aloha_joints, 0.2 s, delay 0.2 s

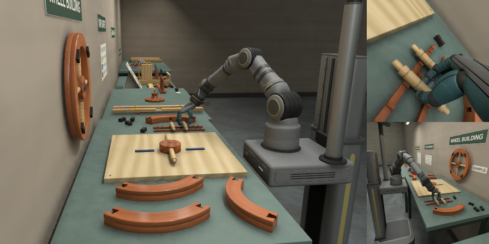R joints 71 45 9 80 40 45 -93, 371 -423 25, 0 0 -100, 100 1 0, 14, tips 13 25 104, 18 52 105, 3 52 105. Torso joints 524. Base. Camera 600 1163 463, -13 -96 -26, -99 13 1
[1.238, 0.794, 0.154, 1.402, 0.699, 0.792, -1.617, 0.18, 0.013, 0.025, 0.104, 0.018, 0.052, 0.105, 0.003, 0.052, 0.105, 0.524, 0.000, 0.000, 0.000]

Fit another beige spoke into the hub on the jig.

[1.238, 0.712, 0.161, 1.405, 0.658, 0.913, -1.626, 0.00, 0.014, 0.036, 0.102, 0.018, 0.045, 0.103, 0.003, 0.049, 0.104, 0.524, 0.000, 0.000, 0.000]
